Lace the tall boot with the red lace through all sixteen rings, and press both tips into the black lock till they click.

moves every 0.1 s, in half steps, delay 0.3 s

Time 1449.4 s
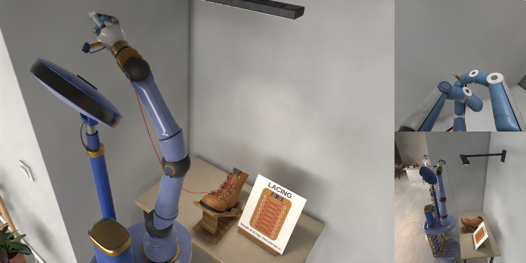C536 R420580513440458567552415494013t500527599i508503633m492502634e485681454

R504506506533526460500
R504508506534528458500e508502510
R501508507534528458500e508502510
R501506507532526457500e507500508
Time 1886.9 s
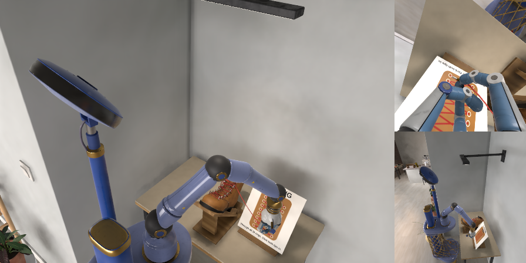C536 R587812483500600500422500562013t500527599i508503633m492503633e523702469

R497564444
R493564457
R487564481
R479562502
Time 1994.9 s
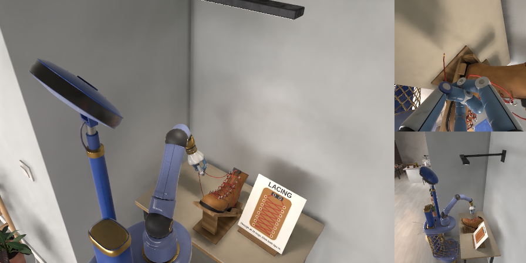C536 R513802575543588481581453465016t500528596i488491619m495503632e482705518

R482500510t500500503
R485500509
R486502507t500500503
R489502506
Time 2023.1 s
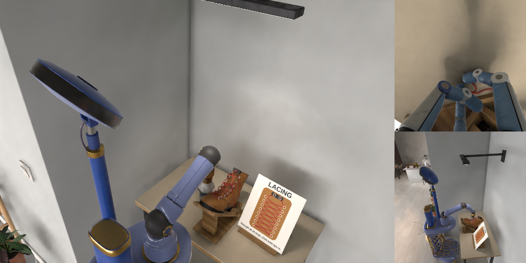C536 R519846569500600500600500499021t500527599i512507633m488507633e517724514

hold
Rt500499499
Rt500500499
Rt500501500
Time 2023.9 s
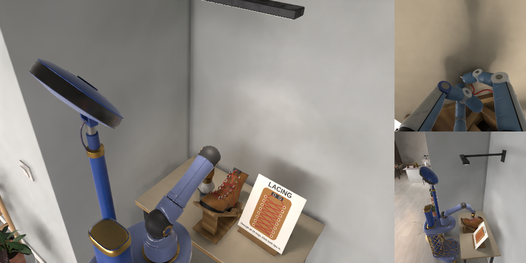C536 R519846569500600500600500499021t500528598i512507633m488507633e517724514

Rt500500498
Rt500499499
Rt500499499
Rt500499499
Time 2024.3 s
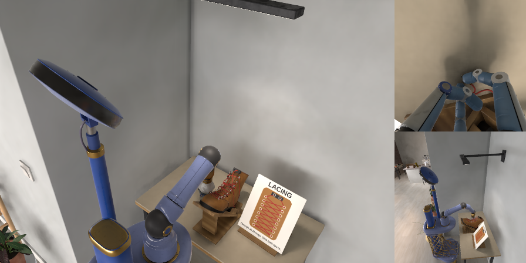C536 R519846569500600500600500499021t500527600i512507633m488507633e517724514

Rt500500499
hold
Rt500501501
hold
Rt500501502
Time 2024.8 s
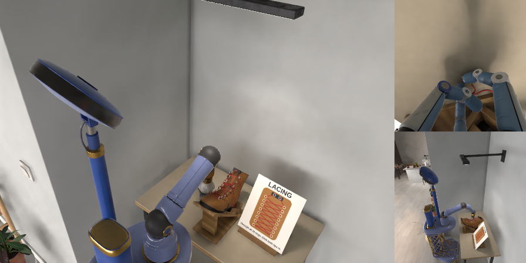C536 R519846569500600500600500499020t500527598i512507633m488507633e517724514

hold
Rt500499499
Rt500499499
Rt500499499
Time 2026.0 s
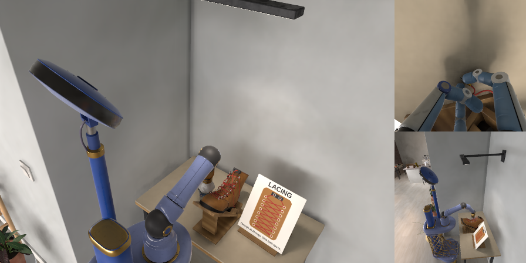C536 R519846569500600500600500499021t500527598i512507633m488507633e517724514

R514474502498536499500t500499499e503488488
R514474502498536499500e506492487
R513476501500534500500t500499499e506492487
R509482500500524500500t500500499e501492492
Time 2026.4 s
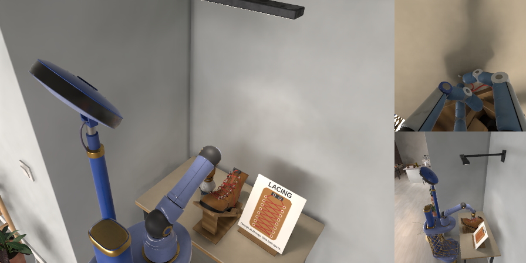C536 R521843570500600500598500480021t500528599i512507633m488507633e517722512

R504492502500510500500t500501500e501498498
hold
Rt500501502
hold
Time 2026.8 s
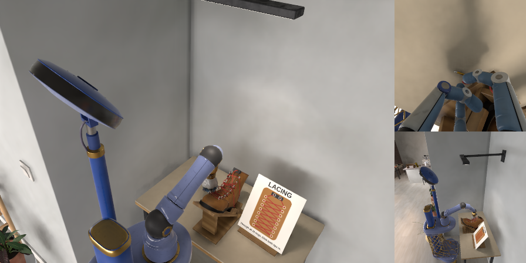C536 R523838570500600500592500461020t500527597i512507633m488507633e518721510

hold
Rt500499499
Rt500499499
hold
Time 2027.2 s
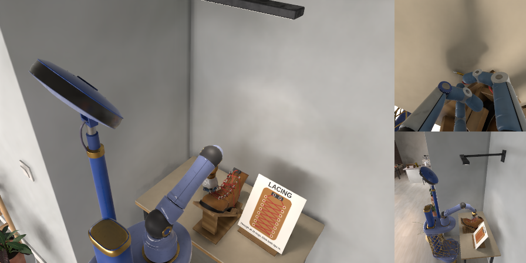C536 R523838570500600500592500460021t500528600i512507633m488507633e518721511

Rt500500499
hold
hold
Rt500500501
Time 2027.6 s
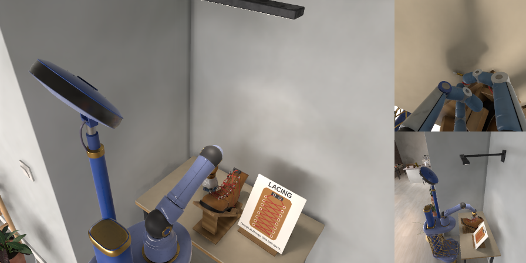C536 R523839570500600500592500461021t500527599i512507633m488507633e518721511

hold
Rt500500502
hold
Rt500500499
hold
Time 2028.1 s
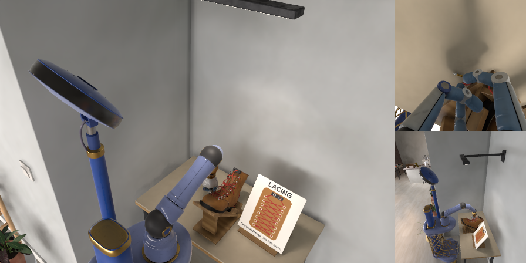C536 R523838570500600500592500461021t500527599i512507633m488507633e518721511

hold
Rt500499499
hold
Rt500500501
hold
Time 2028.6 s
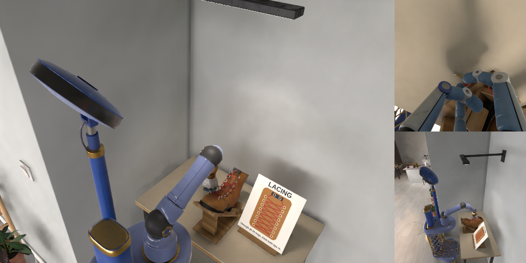C536 R524838570500600500592500461020t500527598i512507633m488507633e518721511

hold
Rt500501502
Rt500501501
Rt500500498
Rt500499499
Rt500499499
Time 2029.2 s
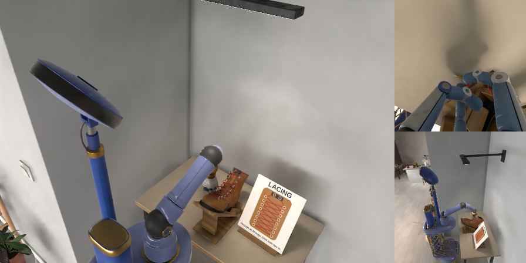C536 R523838570500600500592500461021t500528599i512507633m488507633e518721511

Rt500499499
Rt500500499
hold
Rt500501501
Rt500501502
hold
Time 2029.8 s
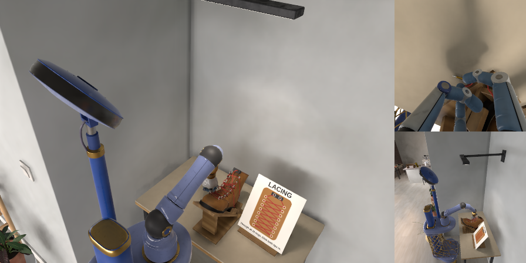C536 R524839570500600500592500461020t500527598i512507633m488507633e518721511

hold
Rt500499499
Rt500499499
Rt500499499
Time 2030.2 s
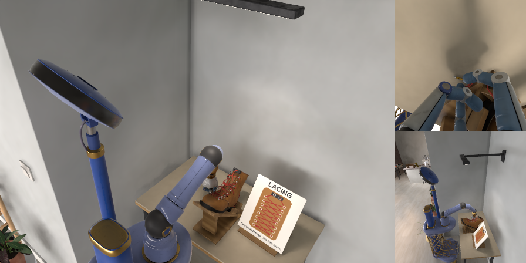C536 R523839570500600500592500461021t500528600i512507633m488507633e518721511

Rt500500499
hold
hold
Rt500500501
Rt500500502
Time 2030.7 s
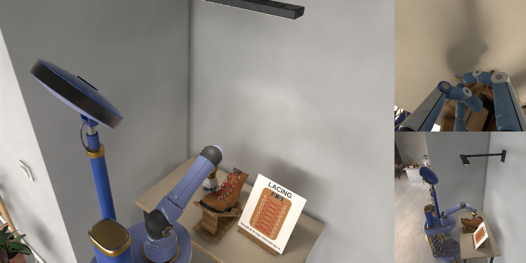C536 R524838570500600500592500461021t500527598i512507633m488507633e518721511

hold
hold
Rt500500498
hold
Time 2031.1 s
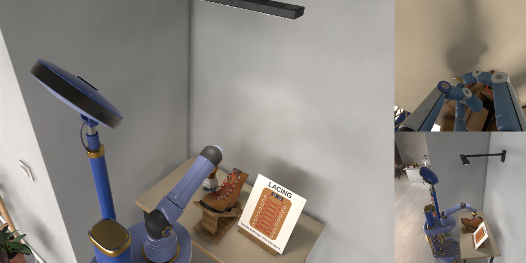C536 R524839570500600500592500461021t500527599i512507633m488507633e518721511

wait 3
Rt500500501
hold
Rt500500502
hold
hold
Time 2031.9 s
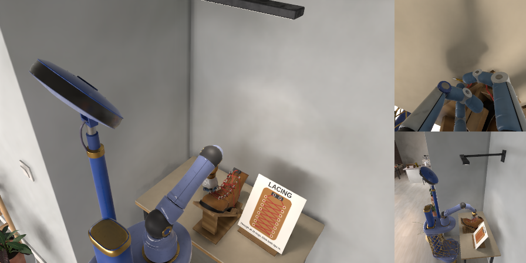C536 R524839570500600500592500461021t500527598i512507633m488507633e518721511

Rt500500498
hold
hold
hold
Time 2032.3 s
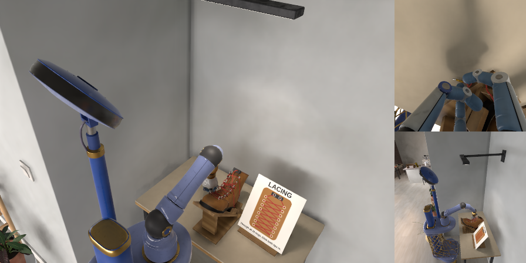C536 R524838570500600500592500461021t500527599i512507633m488507633e518721511

hold
Rt500500501
hold
Rt500500502
hold
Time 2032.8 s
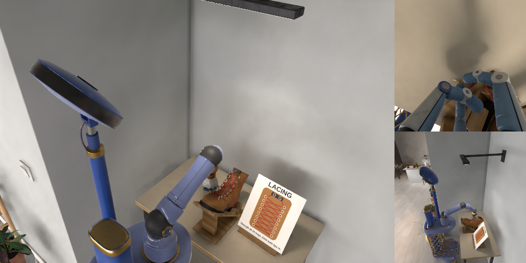C536 R524839570500600500592500461021t500527597i512507633m488507633e518721511

hold
Rt500500498
hold
hold
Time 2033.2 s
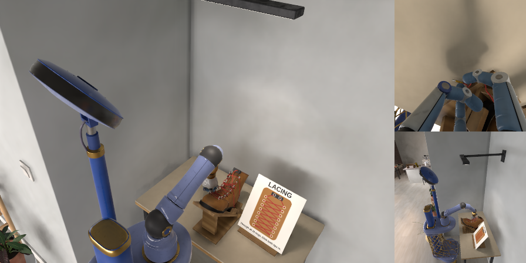C536 R523838570500600500592500461021t500527599i512507633m488507633e518721511

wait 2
Rt500500501
hold
Rt500500502
Rt500500502
hold
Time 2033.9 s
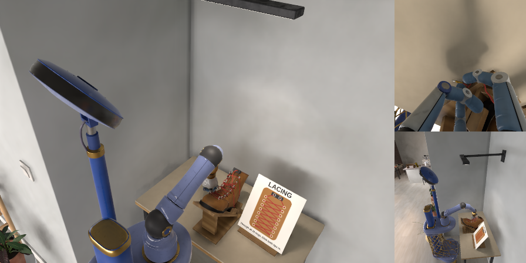C536 R523839570500600500592500461021t500527598i512507633m488507633e518721511

Rt500500498
Rt500499499
Rt500499499
Rt500500499
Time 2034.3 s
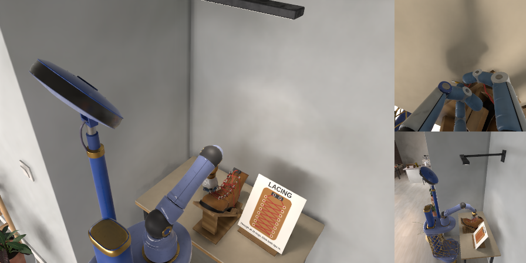C536 R524838570500600500592500461021t500527599i512507633m488507633e518721511

Rt500500499
Rt500501500
hold
Rt500501502
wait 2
Rt500499499
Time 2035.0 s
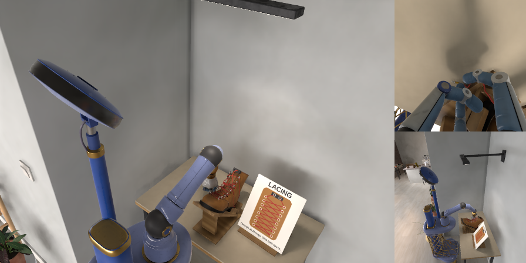C536 R524839570500600500592500461021t500527598i512507633m488507633e518721511

Rt500499499
hold
Rt500500499
hold
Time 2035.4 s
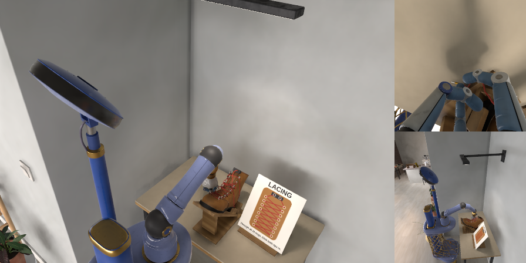C536 R523838570500600500592500461021t500527599i512507633m488507633e518721511

hold
Rt500500501
Rt500500502
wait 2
Rt500500498
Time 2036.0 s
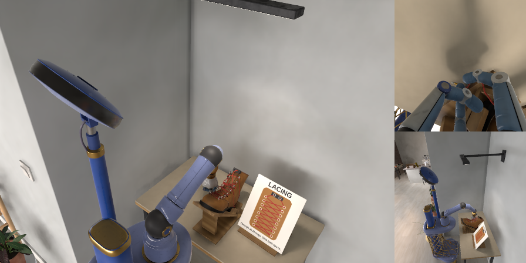C536 R524839570500600500592500461021t500527599i512507633m488507633e518721511

hold
hold
hold
hold
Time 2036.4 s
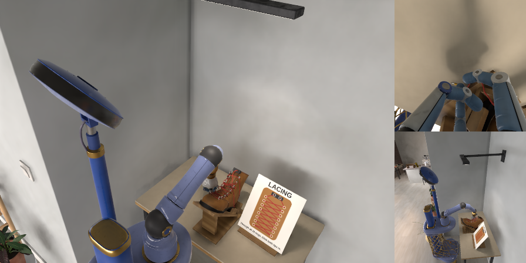C536 R524839570500600500592500461021t500527598i512507633m488507633e518721511

Rt500500501
hold
Rt500500502
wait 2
Rt500500498
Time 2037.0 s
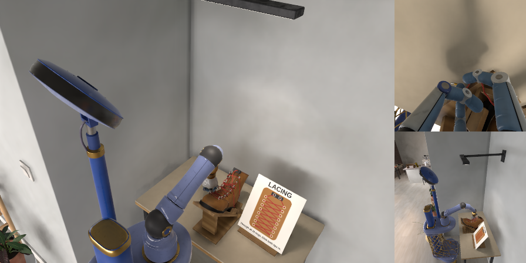C536 R523839570500600500592500461021t500527598i512507633m488507633e518721511

hold
hold
hold
hold
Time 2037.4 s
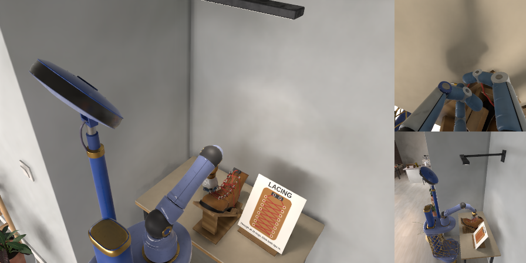C536 R523838570500600500592500461021t500527598i512507633m488507633e518721511

Rt500500501
hold
Rt500500502
Rt500500502
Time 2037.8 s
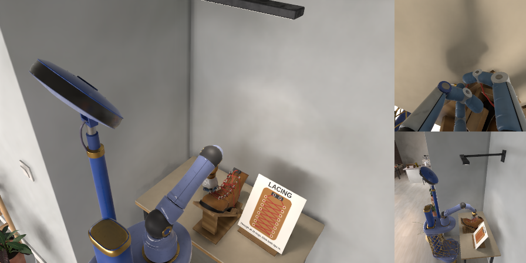C536 R523839570500600500592500461021t500527597i512507633m488507633e518721511

hold
Rt500500498
Rt500499499
Rt500499499
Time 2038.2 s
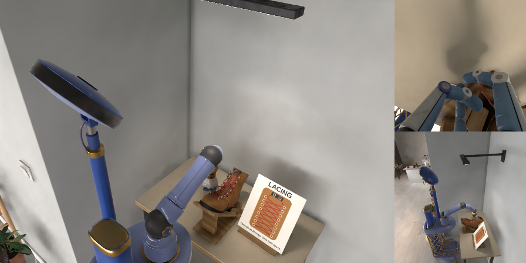C536 R523839570500600500592500461021t500527600i512507633m488507633e518721511

Rt500500499
Rt500500499
Rt500501500
hold
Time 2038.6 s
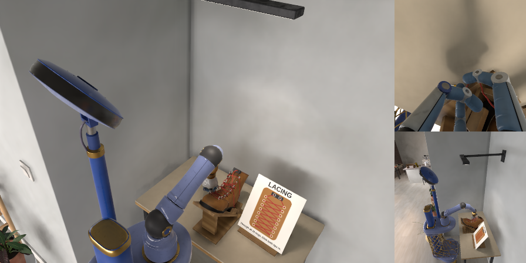C536 R523838570500600500592500461020t500526598i512507633m488507633e518721511

Rt500501502
hold
hold
Rt500499499
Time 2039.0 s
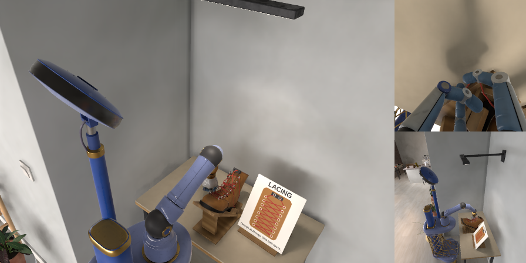C536 R523839570500600500592500461021t500527598i512507633m488507633e518721511

Rt500499499
Rt500499499
Rt500500499
hold
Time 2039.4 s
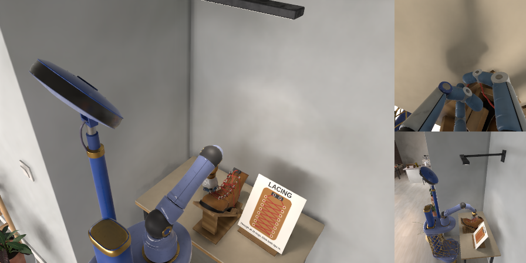C536 R524838570500600500592500461021t500527599i512507633m488507633e518721511

hold
Rt500500501
R498502495498502495500t500500502
R495508482493508486500
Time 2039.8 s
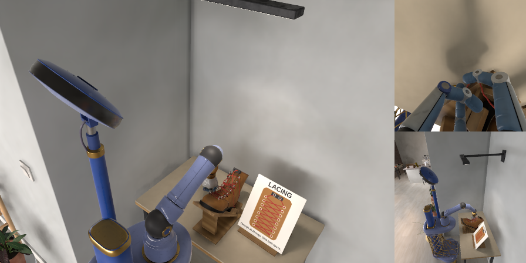C536 R523839570500600500592500461021t500527598i512507633m488507633e518721511

R492512474488514477500
R491516472485516474500t500500498
R491514472484516473500
R493514473485516474500
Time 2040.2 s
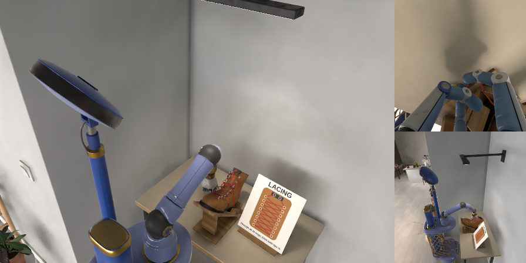C536 R523840567508600495589490456021t500527600i512507633m488507633e512719514

R495510478490512478500
R497506488495506487500
Rt500500501
hold
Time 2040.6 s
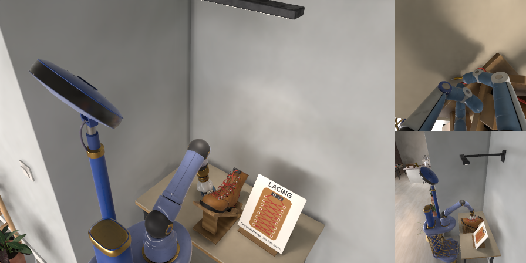C536 R522843561524596484580471448021t500527597i512507633m488507633e502720521

Rt500500502
hold
hold
Rt500500498
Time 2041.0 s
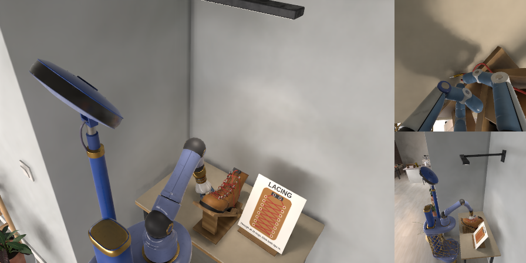C536 R522843561526595483579469448021t500527598i512507633m488507633e501720522

hold
hold
hold
hold
Rt500500501
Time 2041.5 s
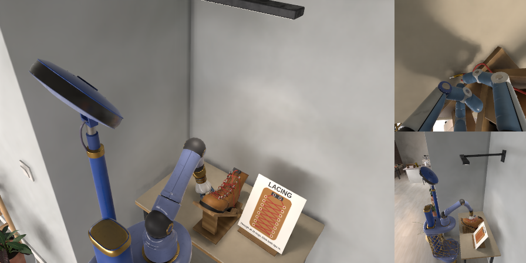C536 R522843561526595483579469448021t500527597i512507633m488507633e501720522

hold
Rt500500502
hold
hold
Rt500500498
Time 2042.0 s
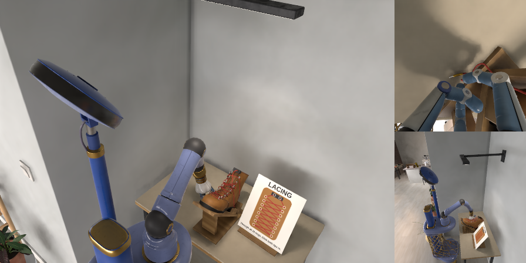C536 R522843561526595483579469448021t500527598i512507633m488507633e501720522

Rt500499498
hold
hold
hold
Rt500501501
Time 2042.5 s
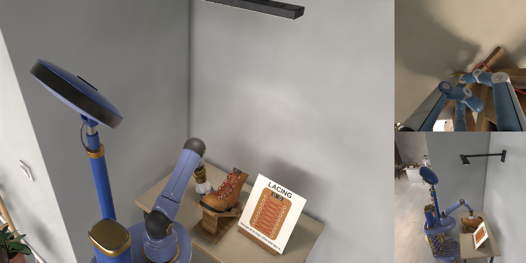C536 R522843561526595483579469448020t500527597i512507633m488507633e501720522

hold
Rt500501502
hold
hold
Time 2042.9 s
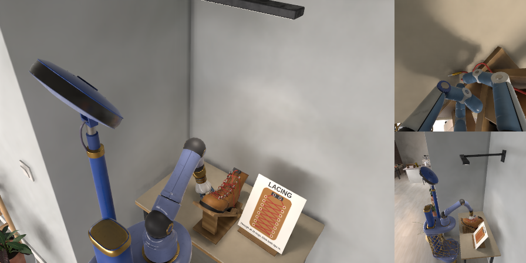C536 R522843561526595483579469448020t500527598i512507633m488507633e501720522

Rt500500498
Rt500499499
Rt500499499
Rt500499499
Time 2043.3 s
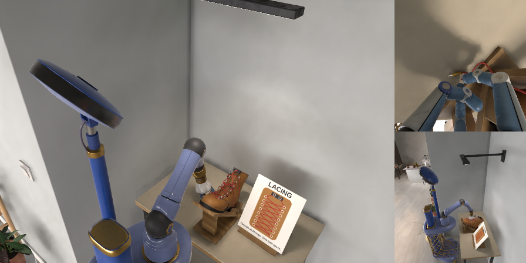C536 R522843561526595483579469448021t500527599i512507633m488507633e501720522

hold
Rt500501500
Rt500501501
Rt500501502
Rt500501502
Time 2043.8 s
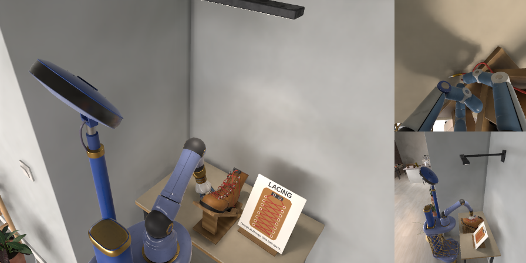C536 R522843561526595483579469448020t500526597i512507633m488507633e501720522

hold
Rt500499499
Rt500499499
hold
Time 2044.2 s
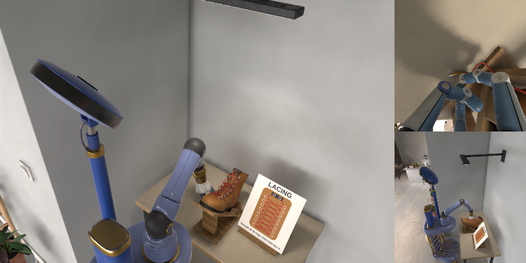C536 R522843561526595483579469448021t500528600i512507633m488507633e501720522

Rt500500499
hold
hold
Rt500500501
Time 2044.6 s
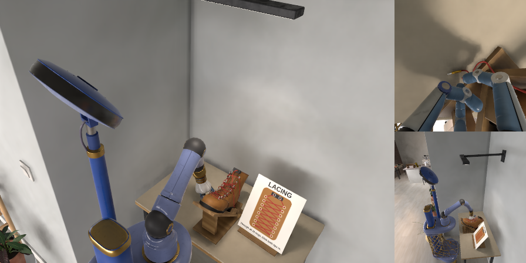C536 R522843561526595483579469448020t500527599i512507633m488507633e501720522

hold
Rt500501502
hold
Rt500500498
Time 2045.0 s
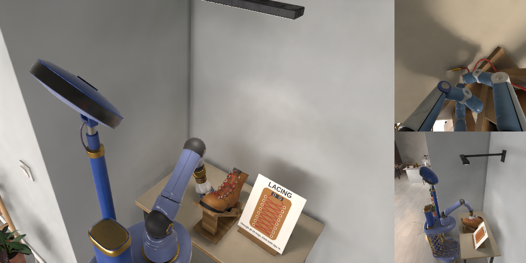C536 R522843561526595483579469448021t500527598i512507633m488507633e501720522

Rt500499499
hold
Rt500499499
hold
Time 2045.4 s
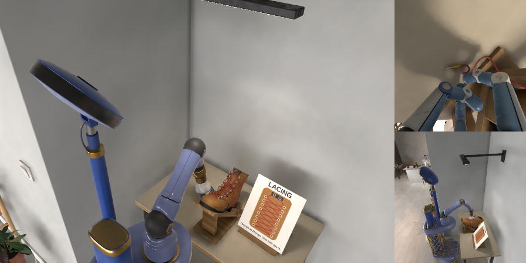C536 R522843561526595483579469448021t500528598i512507633m488507633e501720522

Rt500501500
Rt500501501
Rt500501502
Rt500500502
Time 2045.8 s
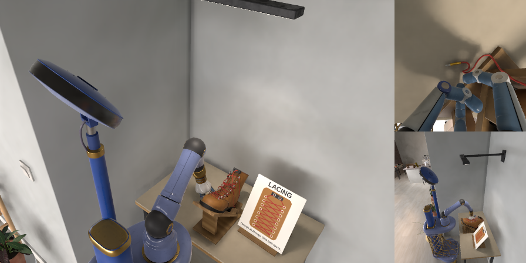C536 R522843561526595483579469448020t500527597i512507633m488507633e501720522

hold
Rt500499499
hold
hold
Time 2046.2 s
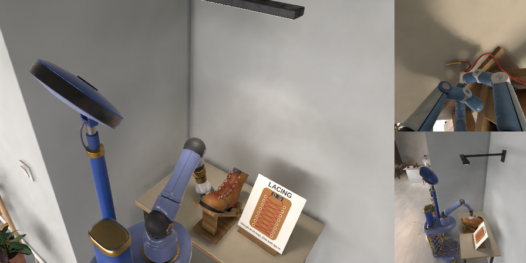C536 R522843561526595483579469448021t500527600i512507633m488507633e501720522

Rt500500499
hold
hold
Rt500500501
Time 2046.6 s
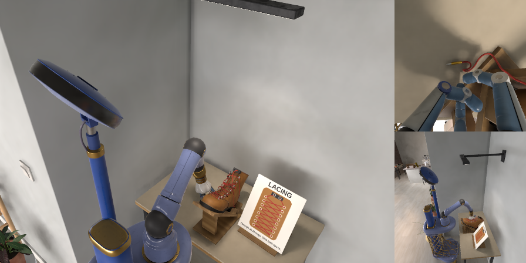C536 R522843561526595483579469448020t500527598i512507633m488507633e501720522

Rt500501502
hold
hold
Rt500499499
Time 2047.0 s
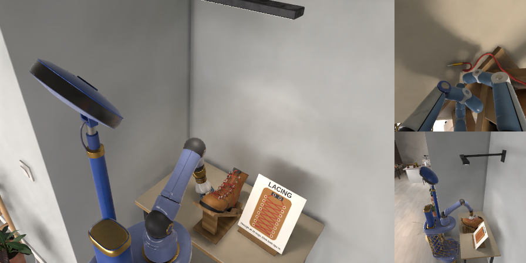C536 R522843561526595483579469448021t500527598i512507633m488507633e501720522

hold
hold
Rt500500499
hold
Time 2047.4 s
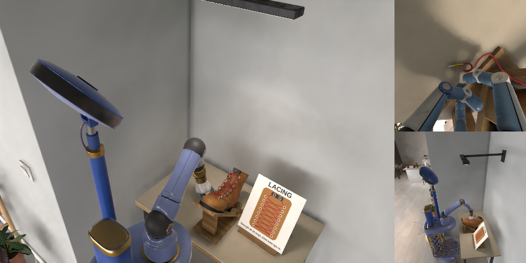C536 R522843561526595483579469448021t500527599i512507633m488507633e501720522

hold
Rt500500501
hold
Rt500501502
